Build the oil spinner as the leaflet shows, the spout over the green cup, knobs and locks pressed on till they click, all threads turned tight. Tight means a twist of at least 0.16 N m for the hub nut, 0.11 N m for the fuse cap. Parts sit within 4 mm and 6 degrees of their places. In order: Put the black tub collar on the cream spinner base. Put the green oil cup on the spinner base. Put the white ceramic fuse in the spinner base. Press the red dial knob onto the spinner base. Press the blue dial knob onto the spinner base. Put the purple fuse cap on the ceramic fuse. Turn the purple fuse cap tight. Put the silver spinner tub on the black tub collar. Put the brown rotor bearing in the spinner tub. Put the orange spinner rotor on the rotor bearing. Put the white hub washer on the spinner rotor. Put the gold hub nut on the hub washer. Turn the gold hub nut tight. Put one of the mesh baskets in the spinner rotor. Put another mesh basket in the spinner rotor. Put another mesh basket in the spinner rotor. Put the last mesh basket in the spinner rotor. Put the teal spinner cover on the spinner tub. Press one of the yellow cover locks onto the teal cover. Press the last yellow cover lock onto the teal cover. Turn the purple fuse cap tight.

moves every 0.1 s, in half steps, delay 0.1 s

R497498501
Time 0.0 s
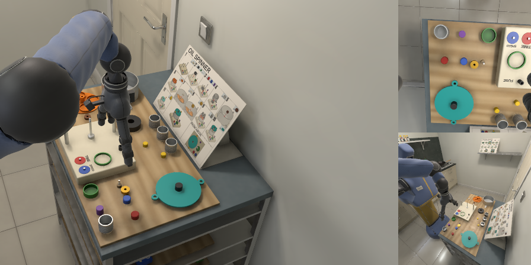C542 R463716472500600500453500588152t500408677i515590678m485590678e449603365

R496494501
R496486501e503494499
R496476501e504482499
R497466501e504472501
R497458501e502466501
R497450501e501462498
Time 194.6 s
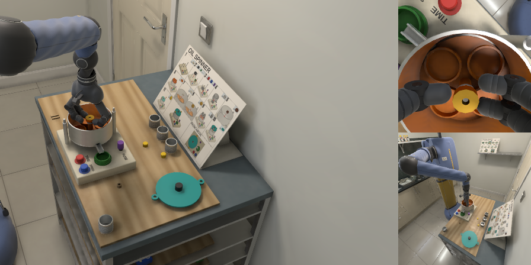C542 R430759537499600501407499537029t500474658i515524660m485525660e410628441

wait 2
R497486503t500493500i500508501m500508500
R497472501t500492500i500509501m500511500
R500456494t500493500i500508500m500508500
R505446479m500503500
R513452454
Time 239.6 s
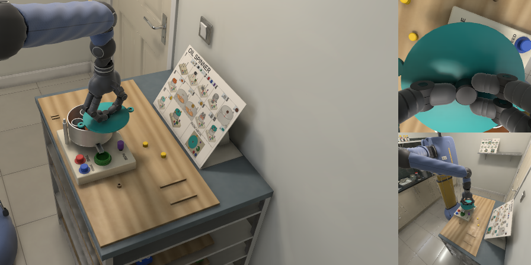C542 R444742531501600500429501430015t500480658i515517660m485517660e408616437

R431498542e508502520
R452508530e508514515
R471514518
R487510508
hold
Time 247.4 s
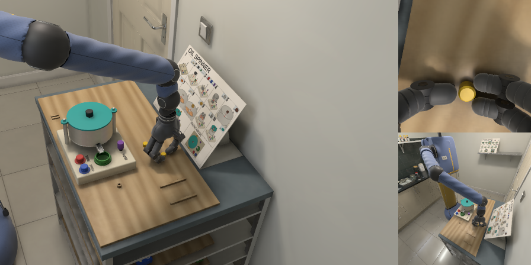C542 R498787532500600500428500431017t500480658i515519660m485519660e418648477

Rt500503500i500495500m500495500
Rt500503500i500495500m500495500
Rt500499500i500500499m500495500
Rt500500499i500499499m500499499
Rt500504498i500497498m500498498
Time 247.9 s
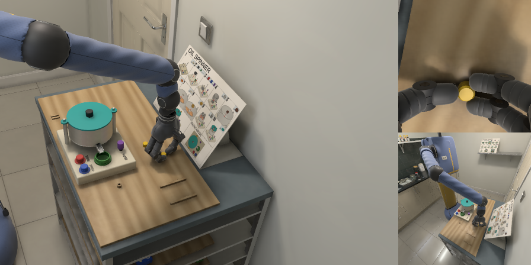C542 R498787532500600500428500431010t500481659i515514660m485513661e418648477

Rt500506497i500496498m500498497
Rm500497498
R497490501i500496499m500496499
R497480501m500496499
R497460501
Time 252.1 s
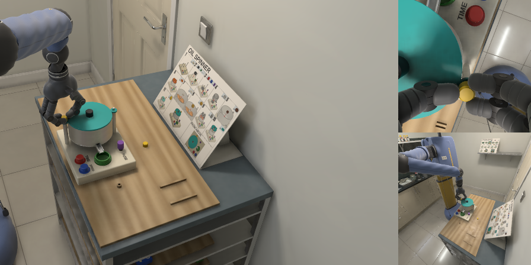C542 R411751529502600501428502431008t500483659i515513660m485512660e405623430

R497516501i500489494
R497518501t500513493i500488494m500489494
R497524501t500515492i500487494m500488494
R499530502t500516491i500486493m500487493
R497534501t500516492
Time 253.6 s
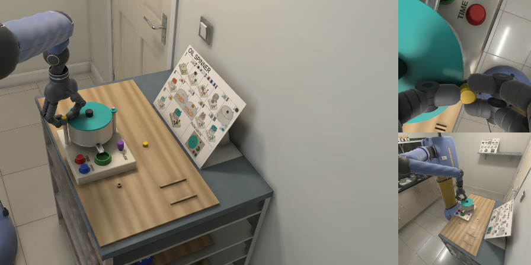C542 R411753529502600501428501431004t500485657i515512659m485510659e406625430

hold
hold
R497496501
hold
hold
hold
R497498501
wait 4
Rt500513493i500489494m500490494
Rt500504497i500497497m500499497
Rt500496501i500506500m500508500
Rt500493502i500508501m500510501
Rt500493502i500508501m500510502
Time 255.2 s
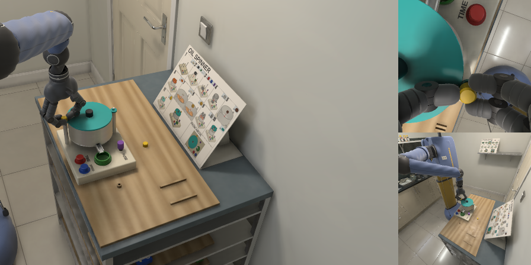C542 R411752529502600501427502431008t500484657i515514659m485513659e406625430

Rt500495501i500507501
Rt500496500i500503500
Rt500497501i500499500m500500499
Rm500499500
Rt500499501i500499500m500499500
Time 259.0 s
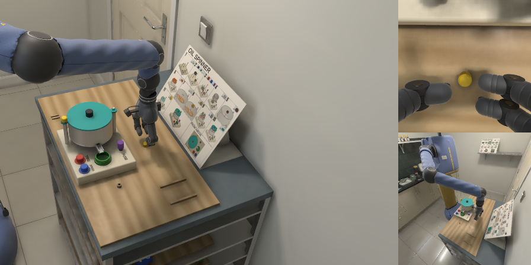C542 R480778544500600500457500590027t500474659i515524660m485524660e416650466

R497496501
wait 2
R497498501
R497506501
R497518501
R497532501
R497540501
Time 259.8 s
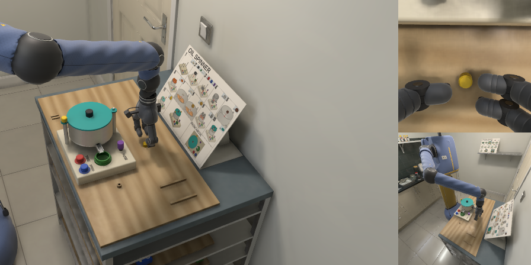C542 R480780544500600500457500590027t500474659i515524660m485524660e415651466

R498532499
R498518499
hold
R496500501
hold
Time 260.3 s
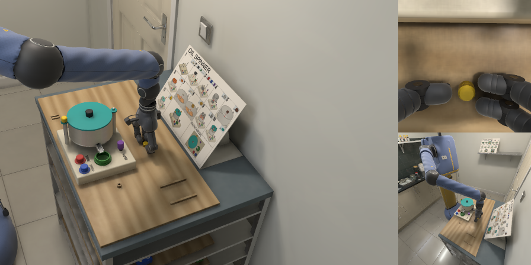C542 R480787543500600500457500590027t500474659i515524660m485524660e415656468

hold
Rt500504500i500496500m500496500
Rt500505500i500495500m500495500
Ri500495500m500495500
Rt500503500i500495500m500495500
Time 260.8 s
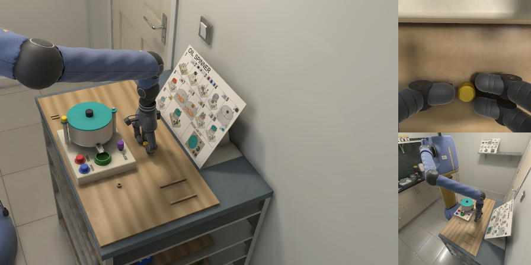C542 R480787543500600500457500590020t500478658i515520660m485520660e415656468

Rt500503500i500495500m500495500
Rt500503500i500495500m500495500
Rt500504500i500495500m500495500
Rt500501500i500495500m500498500
Rt500500499i500499499
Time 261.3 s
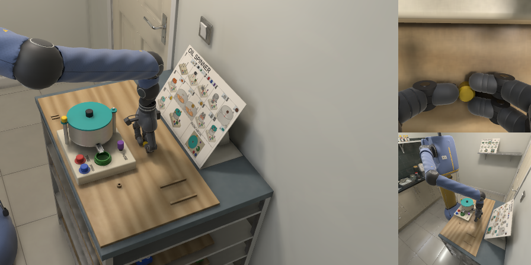C542 R480787543500600500457500590010t500482659i515514660m485514661e415656468

Rt500502498i500498498m500497498
Rt500505497i500497498m500496497
hold
R497494501t500505498m500496498
R497486501i500497499
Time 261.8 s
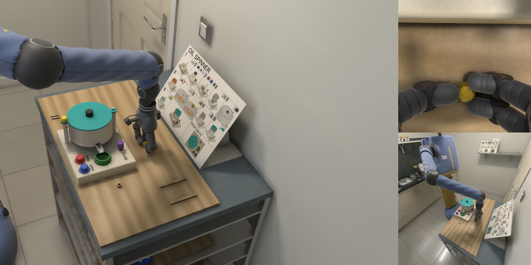C542 R480787543500600500457500590008t500482658i515512660m485513660e415656468

R497474501m500495498
R497454503500504500500t500505498i500496498
R495434503500508500500
R488410504500512500500
R475398506500516500500t500506498i500495498m500494498e505448479
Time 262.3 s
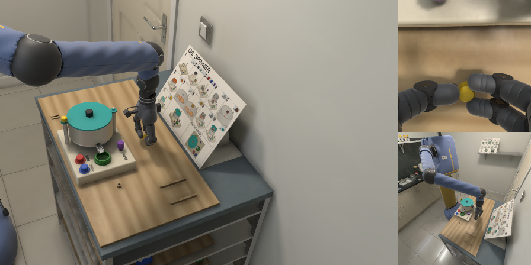C542 R479776543500600500460500592008t500483658i515512660m485513660e415651465

R459396509500518500500t500506497e505418479
R442402514499518502500m500493497e506404487
R427412518499520502500t500506497
R418430517499520502500
R423448516499518504500e498438493
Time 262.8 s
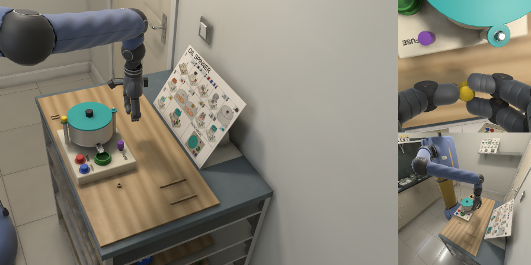C542 R465751546502600500477500597007t500483658i515512660m485513660e415632457

R432462515499518504500e501426504
R442478514499516502500e500446506
R454496510499514502500e499482502
R473506506499510502500e500502500
R486510504
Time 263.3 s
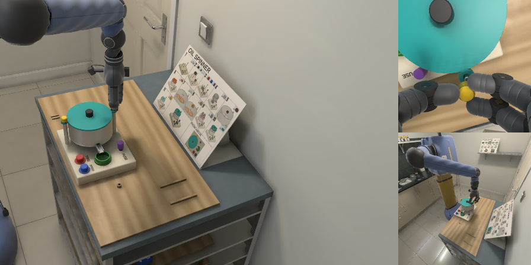C542 R450746549501600500491500600007t500483658i515512660m485513660e415618455

R495506503
hold
hold
hold
R497500501501500498500
R497500501502500494500
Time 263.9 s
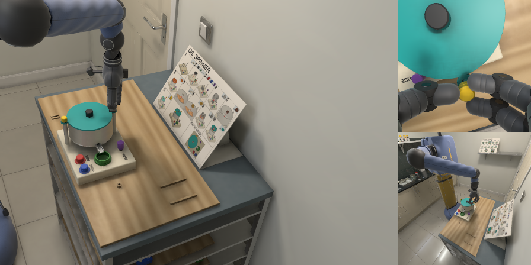C542 R450747549500600500492500600007t500483658i515512660m485513660e415619455

R496502501502500494500
R496502501504500495500
R496504501
R497506501501500498500
R497506503
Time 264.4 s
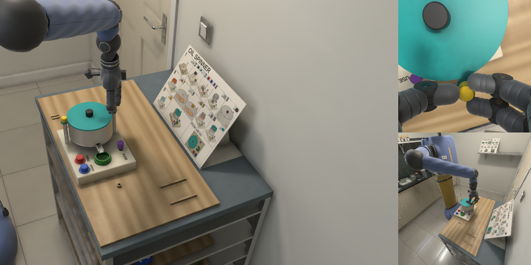C542 R449749549504600502492498600007t500483658i515512660m485513660e414621453

R499506504
hold
R497498501
hold
hold
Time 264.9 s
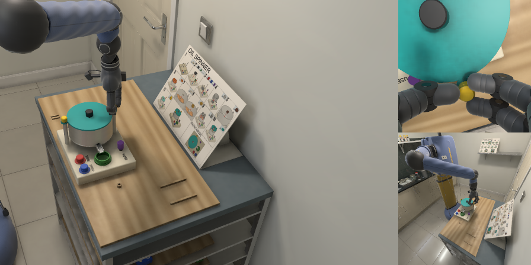C542 R450750549504600502492498600007t500483658i515512660m485513660e414622453

R497504501t500508496i500493496m500492495
R497512503t500513493i500489494m500488493
R497516503t500516490i500486492m500485491
R497518501t500516491i500487493m500486492
R497524501m500486493
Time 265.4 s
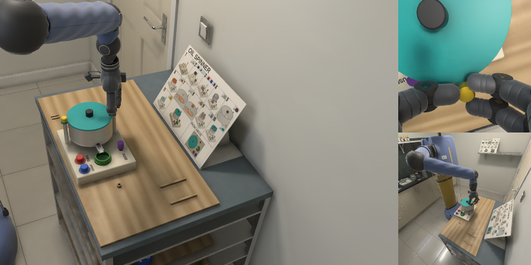C542 R450751549505600502492498600006t500484657i515512659m485512659e414623453

R497530501t500516491
R497536501
R497540501
R498540499
hold
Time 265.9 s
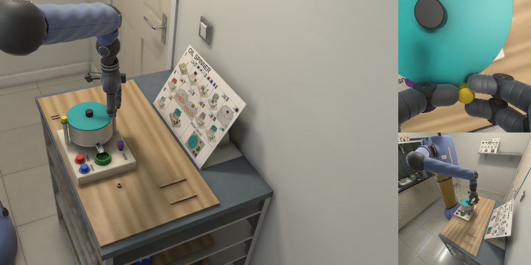C542 R450752549505600502492498600007t500483655i515512656m485511657e414624453

R498526499
R498514499
R498504499
R497498501
R497496501
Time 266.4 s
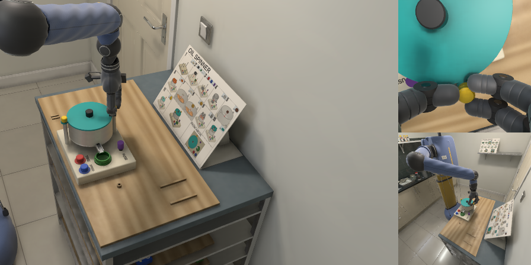C542 R450752549504600502492498600006t500483657i515512658m485511659e414624453

R497494501
hold
hold
R497494501
hold
R497494503
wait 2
R497496501
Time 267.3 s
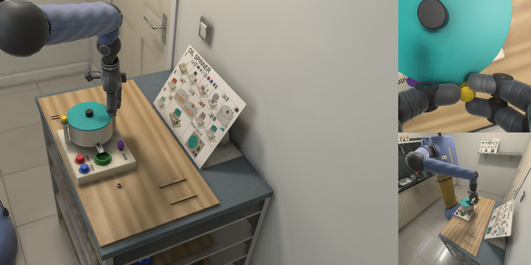C542 R450751549504600502492498600006t500484657i515512659m485512660e414623452

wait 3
Rt500509495i500491496m500491495
Rt500502499i500498499m500498499
Rt500499500i500501500m500501500
Rt500498500i500503500m500502500
R497498501500500500500t500497500i500504500m500503500
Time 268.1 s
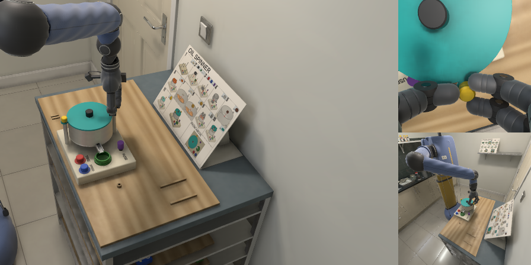C542 R450751549504600502492498600009t500482658i515513660m485514661e414623452

Rt500494500i500507500m500508500
Ri500507500m500508499
R495498503t500498500i500504500
Rm500501499
hold
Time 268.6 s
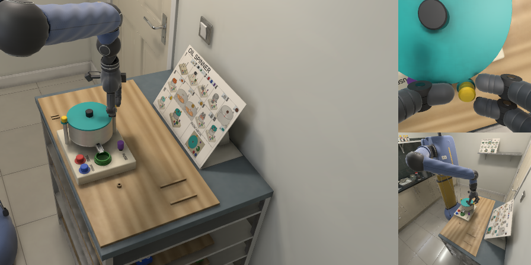C542 R449751549504600502492498600022t500477658i515521660m485522660e414623452

Rm500499500
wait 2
R499484502t500498500i500502500m500502500
R500470500
R503458491498500499500
R506456477
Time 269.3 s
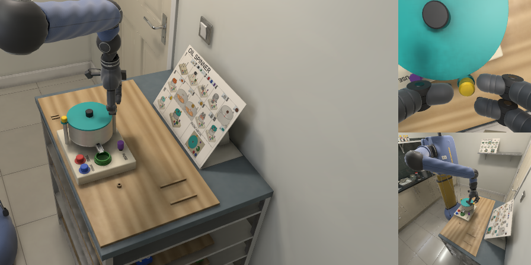C542 R450748548504600502492498600024t500476658i515523660m485523660e414622452

R515470456499502502500
R522494436499504504500
R527522425499504504500
R529546427
R520568446497502501500
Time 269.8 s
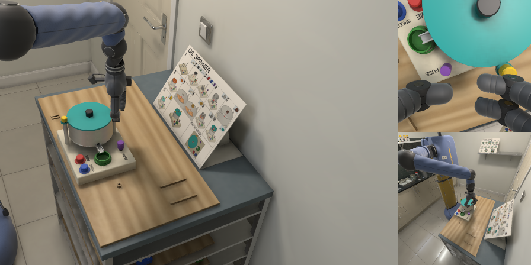C542 R456746533502600501494499600025t500475658i515523660m485523660e411620442

R512576464497504501500e499544497
R506572483497504501500e506540508
R501558492
R500536500500502500500
R496524499
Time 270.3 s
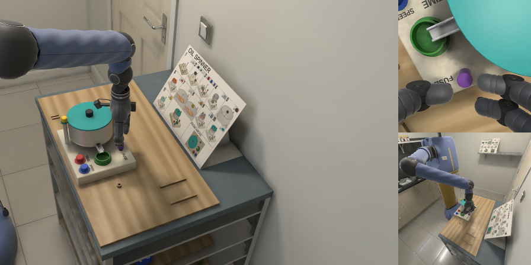C542 R459764526500600500497500600025t500475658i515523660m485523660e410630441

R498508499
R497500501
hold
hold
R497502503
R497510503
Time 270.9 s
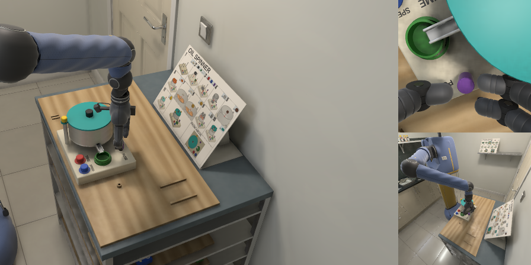C542 R459767526500600500497500600025t500475658i515523660m485523660e410633441

R497518501
R497524501
R497520501
R497510501
R497502501
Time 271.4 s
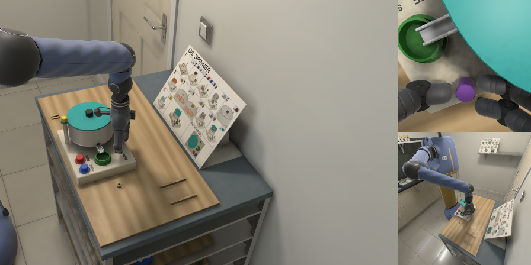C542 R459772526500600500497500600025t500475658i515523660m485523660e411636442

hold
hold
hold
Rt500506500i500495500m500495500
hold
hold
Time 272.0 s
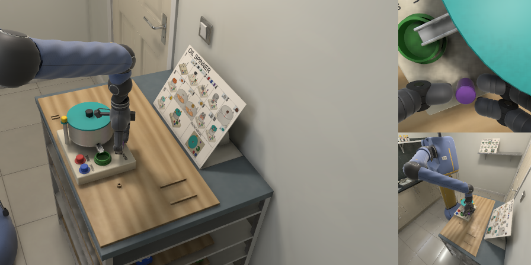C542 R459773526500600500497500600023t500477658i515522660m485522660e411636442

Rt500498500i500495500m500495500
Ri500495500
Ri500495500m500495500
Ri500495500m500501500
Rt500509496i500495497m500495497
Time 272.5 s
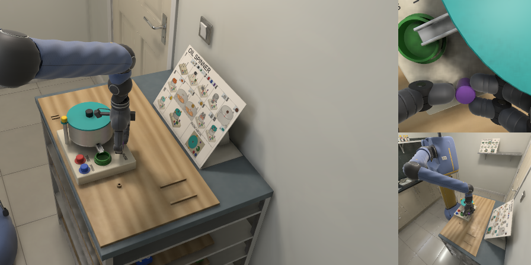C542 R459773526500600500497500600015t500478659i515515660m485515660e411636442

Rt500517491i500489493m500488493
Rt500520489i500485491m500485492
R497496501500502500500t500515492i500487492m500487493
R497496501500506500500t500515492i500486492m500486493
R499496502498512499500
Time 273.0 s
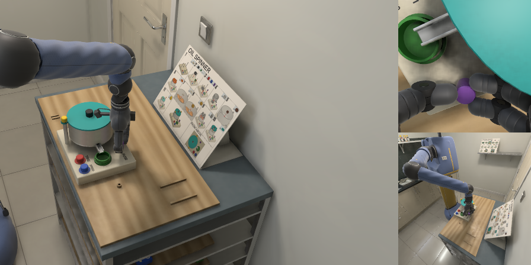C542 R459773526500600501498499600011t500481658i515514660m485515659e411637442

R497496501498518499500t500516491i500485491m500485492
R499496502498524499500t500518490i500483490m500483491
R499496502498530499500t500520488i500482489m500481490
R499496502498530499500t500521487i500482488m500480489
R499496502498522499500m500479488
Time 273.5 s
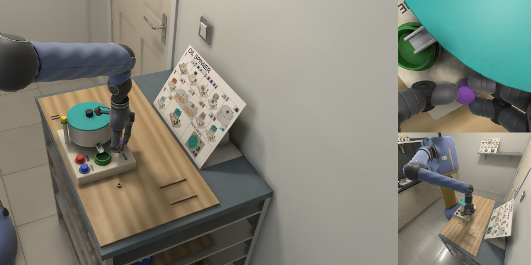C542 R458773526500600500515499599011t500481658i515513660m485516660e410639441

R500496500497516501500
R500496500497514501500
R502496501497512501500
R502496501498512499500
R502496501498514499500
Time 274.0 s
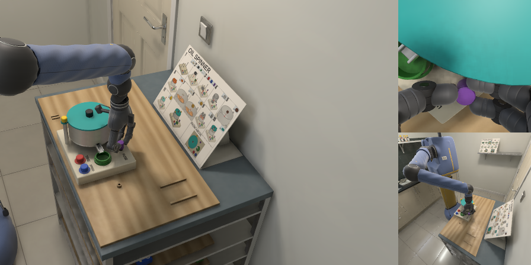C542 R458773526500600501530499596010t500481658i515511660m485517660e410640440

R502496501497514501500
R502496501497514501500e503500509
R497498501500496500500
hold
hold
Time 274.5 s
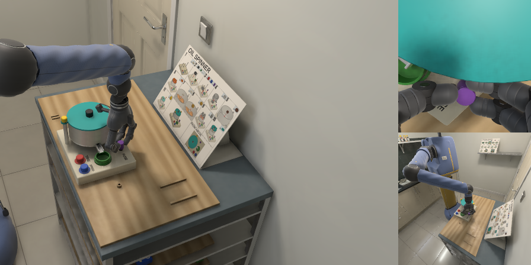C542 R458773526501600501536498593010t500482658i515511660m485517660e409641439

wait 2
Rt500513493i500491494m500486493
Rt500502499i500498499m500497499
Rt500499500i500501500m500501500
Rt500497500i500503500m500502500
Rt500496500i500504500m500504500
Rt500494500i500509500m500506500
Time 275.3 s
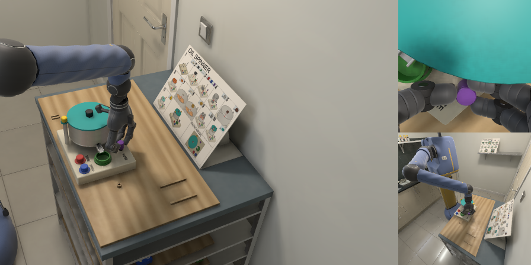C542 R458773526501600501534499594013t500480658i515512660m485518661e409640439

Ri500512500
Rt500498501i500509500
Ri500504500m500501500
hold
Rt500501500i500499500
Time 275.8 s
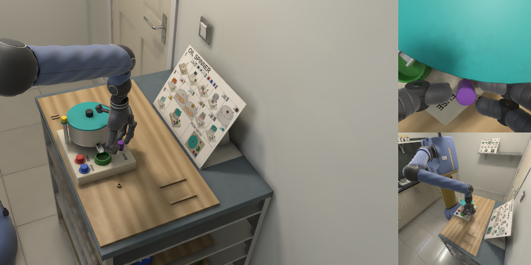C542 R458773526500600501534499594027t500475659i515524660m485524661e409640440

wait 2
R499488502
R499480502
R497470503
R497464503
R499468502
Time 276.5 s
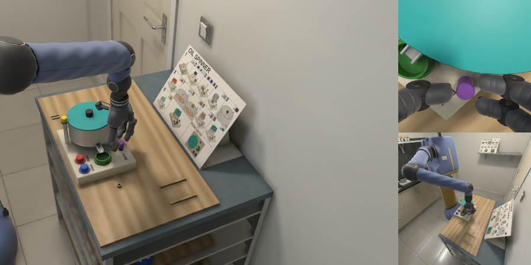C542 R458769526501600501534499594026t500475659i515523660m485524661e409639439

R497478501
hold
hold
hold
R497486501t500491500i500509500m500508500
